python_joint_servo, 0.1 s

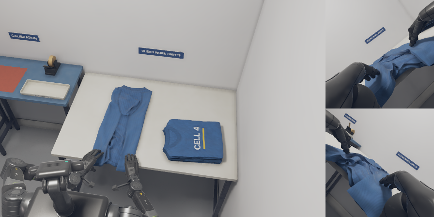R joints 9 26 -40 93 -39 -21 68, 501 -99 793, 58 20 -79, 75 24 61, 96, tips 15 -10 124, 21 102 125, 4 103 125, -13 104 122, -28 102 103. L joints 55 34 -110 93 -43 -56 121, 499 83 794, 59 -19 -79, -75 24 -62, 96, tips 15 9 124, 21 -103 125, 4 -103 125, -13 -104 122, -28 -101 104. Torso joints 350. Base. Camera -436 -375 2444, 65 6 -76, 14 -99 4
right.servo_j([0.157, 0.447, -0.704, 1.629, -0.676, -0.364, 1.185])
right.gripper.move(0.096)
right.move_thumb(0.015, -0.010, 0.124)
right.move_index(0.021, 0.102, 0.125)
right.move_middle(0.004, 0.103, 0.125)
right.move_ring(-0.013, 0.104, 0.122)
right.move_little(-0.028, 0.102, 0.103)
left.servo_j([0.956, 0.599, -1.912, 1.626, -0.744, -0.974, 2.110])
left.gripper.move(0.096)
left.move_thumb(0.015, 0.009, 0.124)
left.move_index(0.021, -0.103, 0.125)
left.move_middle(0.004, -0.103, 0.125)
left.move_ring(-0.013, -0.104, 0.122)
left.move_little(-0.028, -0.101, 0.104)
torso.move(0.350)
base.move(0.000, 0.000, 0.000)

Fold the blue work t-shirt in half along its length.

right.servo_j([0.131, 0.411, -0.666, 1.584, -0.733, -0.315, 1.200])
right.move_thumb(0.015, -0.009, 0.124)
right.move_index(0.021, 0.104, 0.125)
right.move_little(-0.028, 0.103, 0.104)
left.servo_j([0.928, 0.582, -1.909, 1.581, -0.777, -0.966, 2.138])
left.gripper.move(0.095)
left.move_thumb(0.015, 0.009, 0.125)
left.move_index(0.021, -0.102, 0.125)
left.move_ring(-0.013, -0.103, 0.122)
left.move_little(-0.028, -0.101, 0.103)
